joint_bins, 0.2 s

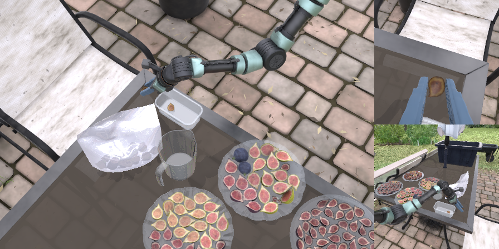R joints 10 41 25 72 -40 -81 -141, 550 -353 78, 14 -58 -80, -97 -24 0, 25. Torso joints 509. Camera 1123 333 1442, -35 -32 -88, -60 80 -5

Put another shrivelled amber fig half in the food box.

109 119 122 150 115 105 150 74 128
